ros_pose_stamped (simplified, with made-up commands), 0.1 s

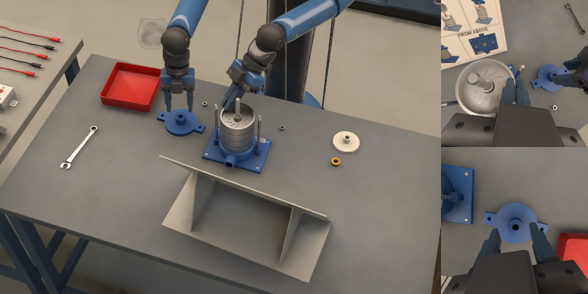R 456 -196 80, 19 6 -98, 31 -95 0, 52. L 475 -39 164, 52 -37 -77, -58 -82 0, 5. Base. Camera 1539 325 1426, -57 -21 -79, -32 95 -1
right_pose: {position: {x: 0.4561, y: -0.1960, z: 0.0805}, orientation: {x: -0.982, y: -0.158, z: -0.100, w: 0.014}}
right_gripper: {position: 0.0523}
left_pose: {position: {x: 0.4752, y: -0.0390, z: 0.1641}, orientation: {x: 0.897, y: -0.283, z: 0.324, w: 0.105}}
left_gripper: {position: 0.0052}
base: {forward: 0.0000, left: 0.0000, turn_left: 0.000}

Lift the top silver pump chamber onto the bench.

right_pose: {position: {x: 0.4560, y: -0.1960, z: 0.0805}, orientation: {x: -0.982, y: -0.159, z: -0.100, w: 0.014}}
left_pose: {position: {x: 0.4753, y: -0.0391, z: 0.1728}, orientation: {x: 0.896, y: -0.284, z: 0.324, w: 0.103}}
left_gripper: {position: 0.0000}
base: {forward: 0.0001, left: 0.0000, turn_left: 0.000}
